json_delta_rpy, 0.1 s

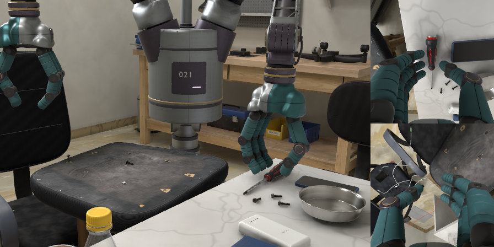R 747 -523 205, 0 0 -100, 0 100 0, 56, tips 0 -43 232, 37 41 235, 0 41 235, -37 41 235. L 910 173 46, 0 0 -100, 70 72 0, 44, tips 0 37 232, 37 -35 235, 0 -35 235, -37 -35 235. Camera 2074 -178 461, -97 8 -25, 8 100 1

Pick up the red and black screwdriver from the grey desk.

{"left": {"position": {"x": -0.1, "y": -0.3, "z": -2.2}}}
